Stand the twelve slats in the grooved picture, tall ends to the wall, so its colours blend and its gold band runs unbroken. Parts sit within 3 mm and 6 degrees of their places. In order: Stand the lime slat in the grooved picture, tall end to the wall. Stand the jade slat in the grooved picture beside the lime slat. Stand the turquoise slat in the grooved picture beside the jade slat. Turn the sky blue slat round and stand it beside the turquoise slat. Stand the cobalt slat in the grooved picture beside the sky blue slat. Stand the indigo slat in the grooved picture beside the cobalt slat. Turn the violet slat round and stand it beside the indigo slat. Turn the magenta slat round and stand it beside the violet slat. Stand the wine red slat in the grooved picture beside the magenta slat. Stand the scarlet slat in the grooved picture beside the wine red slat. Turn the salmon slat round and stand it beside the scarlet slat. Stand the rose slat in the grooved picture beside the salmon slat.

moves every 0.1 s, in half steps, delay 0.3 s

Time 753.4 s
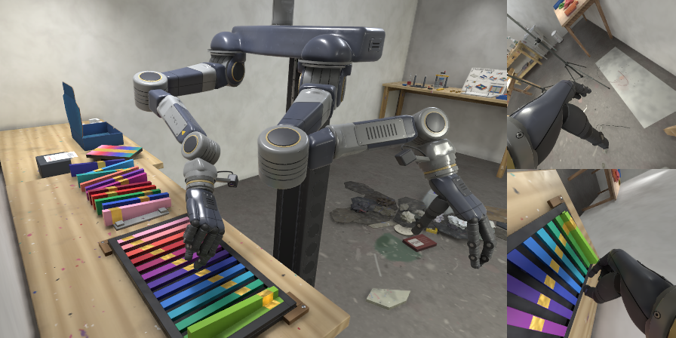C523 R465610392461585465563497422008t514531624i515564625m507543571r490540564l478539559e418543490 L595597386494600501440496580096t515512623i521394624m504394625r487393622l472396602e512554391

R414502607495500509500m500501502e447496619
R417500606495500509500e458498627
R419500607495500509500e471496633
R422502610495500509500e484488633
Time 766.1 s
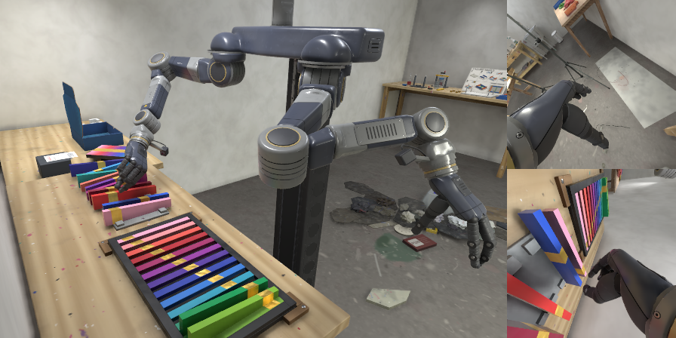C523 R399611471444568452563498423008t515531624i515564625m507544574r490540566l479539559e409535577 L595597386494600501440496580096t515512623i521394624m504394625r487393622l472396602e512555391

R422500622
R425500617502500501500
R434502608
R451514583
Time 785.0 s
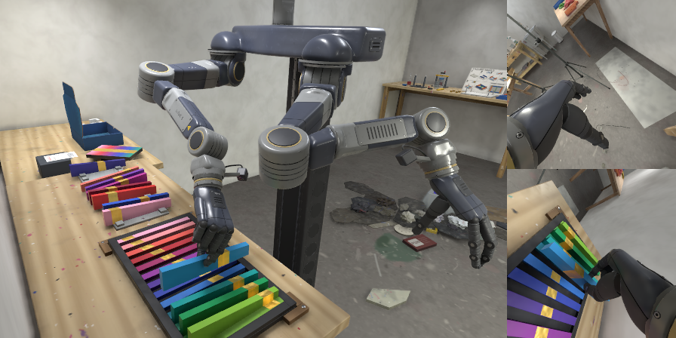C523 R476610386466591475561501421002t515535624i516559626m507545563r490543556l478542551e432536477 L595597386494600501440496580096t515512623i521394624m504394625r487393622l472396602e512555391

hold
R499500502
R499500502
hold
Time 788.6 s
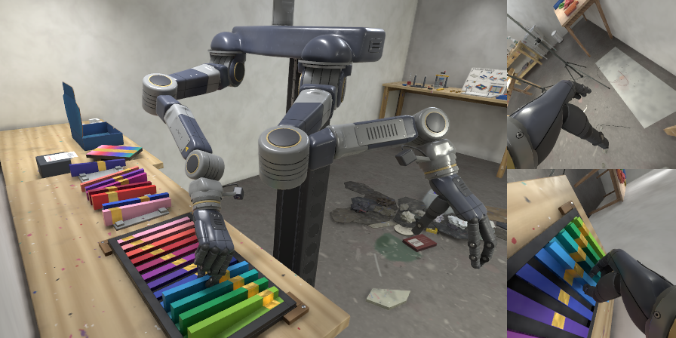C523 R476620385468591473564500424008t515531624i516562626m507545563r490543556l478542551e433543477 L595597386494600501440496580096t515512623i521394624m504394625r487393622l472396602e512555391

R481460524497500501500m500499504r500499504l501498503e475466514
R463482542496500504500m500499508r500498507l501498506
R441494564495500506500l500500504
R425500581494500508500r500500504l500500503
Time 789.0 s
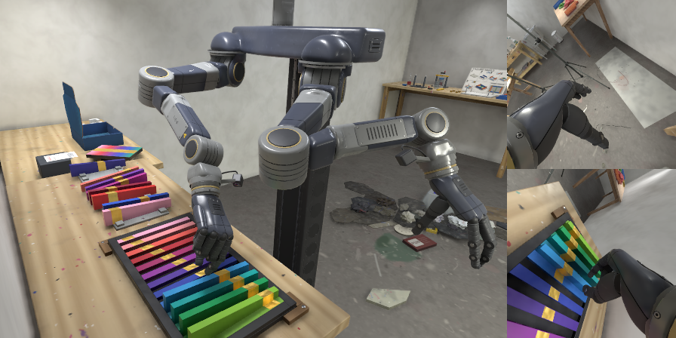C523 R474611387467590472564500424009t515530624i516564626m507544565r490542558l478541553e429537479 L595597386494600501440496580096t515512623i521394624m504394625r487393622l472396602e512555391

R418500591493502510500m500500502r500500502l500500502e429502583
R417502597493502510500i499500499m499500502r500500502e432500595
R418502600493502510500e437504607
R420500601493502510500m500500502r500500502l501500501
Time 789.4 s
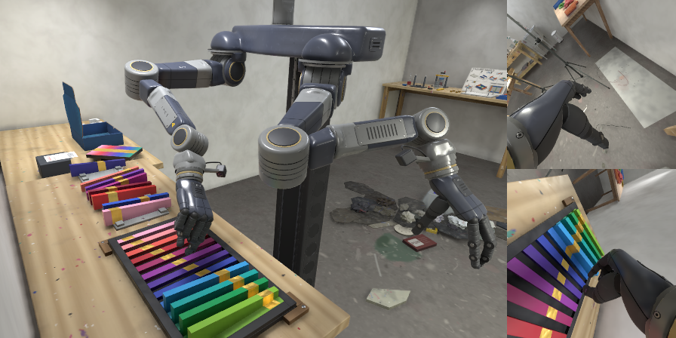C523 R458610403462587467564499423009t515530624i516564626m507544571r490541563l478540557e413536495 L595597386494600501440496580096t515512623i521394624m504394625r487393622l472396602e512554391

R423500600493500510500m500500502r500499501
R423502602495500511500r500499501
R426502606495502511500l500499501
R428502607493502510500
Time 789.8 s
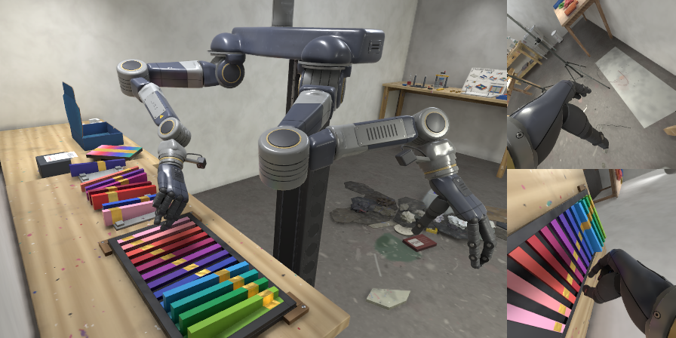C523 R442610422456582463563499423008t515530624i515563625m506544573r490541565l478540559e403538514 L595597386494600501440495580096t515512623i521394624m504394625r487393622l472396602e512555391

R431502609493502510500
R433502610493502510500
R438502605493502510500
R442504596494502508500
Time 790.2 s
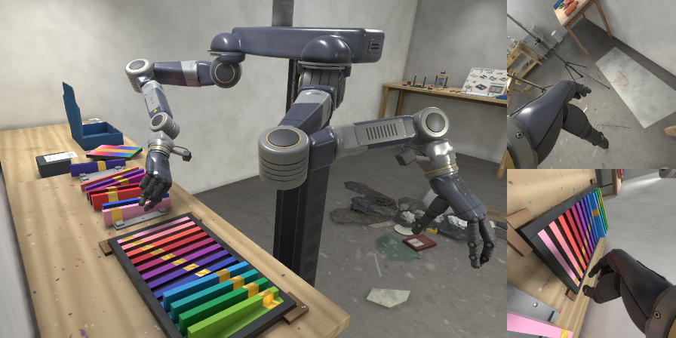C523 R425611445450576459563499422008t515530624i515564625m506544574r490540566l478539560e399540545 L595597386494600501440496580096t515512623i521394624m504394625r487393622l472396602e513555391

R457516572496502507500
R473528549
R487528525499500502500
R494518508
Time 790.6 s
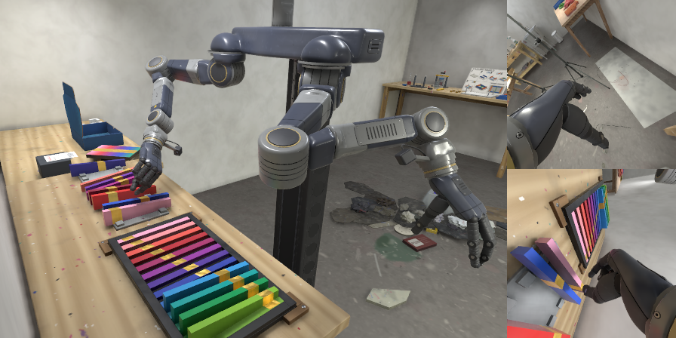C523 R412611467444570455562499422008t515530624i515564625m506544574r490540566l478539560e408539575 L595597386494600501440496580096t515512623i521394624m504394625r487393622l472396602e512555391

R500508500
R502504501
hold
hold
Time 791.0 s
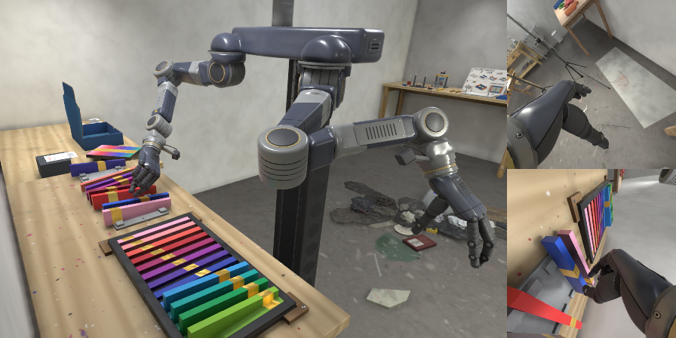C523 R409616471443569454562500422008t515530624i515564625m506544574r490540566l478539560e413543582 L595597386494600501440496580096t515512623i521394624m504394625r487393622l472396602e512555391

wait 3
R500500500
hold
hold
R502498501
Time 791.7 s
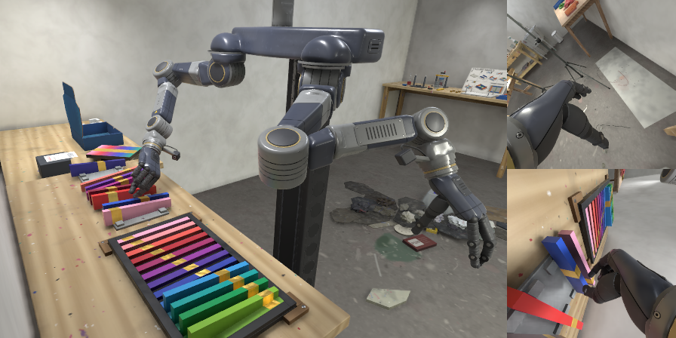C523 R409617471443569455562500422008t515530624i515564625m506544574r490540566l478539560e413543582 L595597386494600501440496580096t515512623i521394624m504394625r487393622l472396602e512555391

hold
R502500501
R504508502
R504516502499498502500
R504522502
R502524501
R502516501
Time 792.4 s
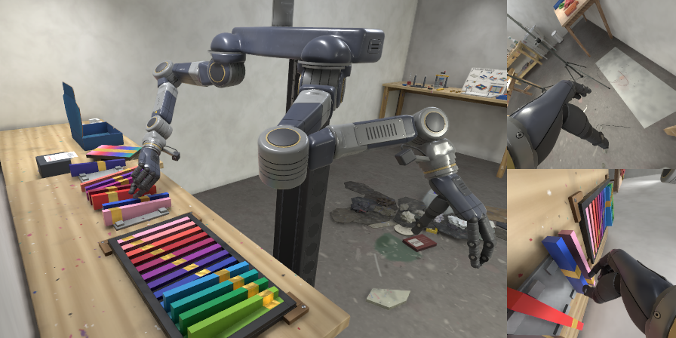C523 R409618471443569455562500422008t515530624i515564625m506544574r490540566l478539560e413545582 L595597386494600501440496580096t515512623i521394624m504394625r487393622l472396602e512555391

R501508503
hold
hold
hold
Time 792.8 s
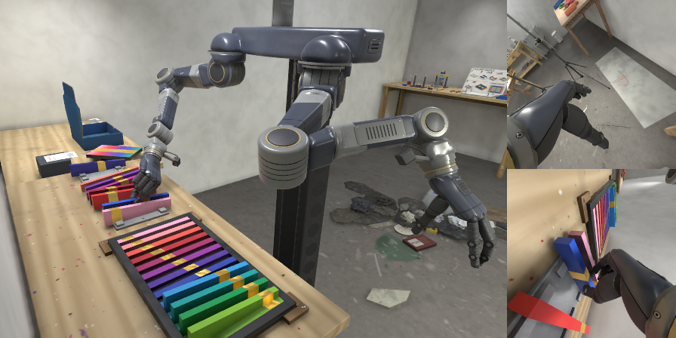C523 R410622471443568454563500422008t515530624i515564625m506544574r490540566l478539560e414549582 L595597386494600501440496580096t515512623i521394624m504394625r487393622l472396602e512555391

Rt499505500i500497500
hold
Rt500505500i501496500
Rt500505500i500496500
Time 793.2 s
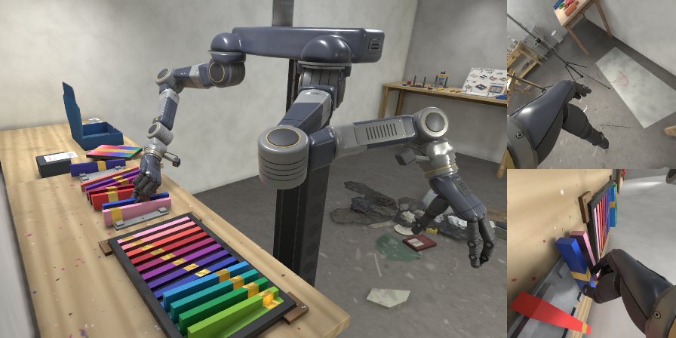C523 R410623471443568454563500422007t515531624i515563625m506544574r490540566l478539560e414549582 L595597386494600501440496580096t515512623i521394624m504394625r487393622l472396602e512555391

Rt500501500i500499500
R502500501t501505498i501495498m500500499r500500499l501500499
Rt501509497i501491497m500500497r500500497l501500497
Rt502511496i502490497
